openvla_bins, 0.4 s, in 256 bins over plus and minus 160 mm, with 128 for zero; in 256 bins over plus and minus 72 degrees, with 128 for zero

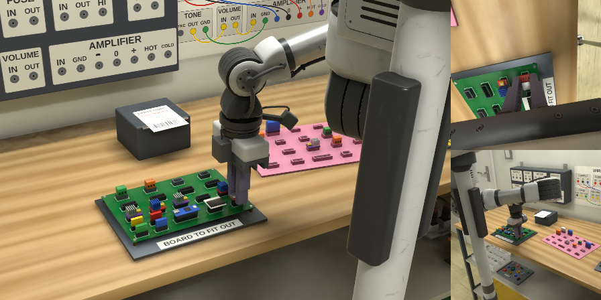R 22 75 1115, -2 88 47, 48 42 -77, 15. Base. Camera 628, 2 -88 -47

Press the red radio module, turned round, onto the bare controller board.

128 124 126 128 128 128 0 128 128 128
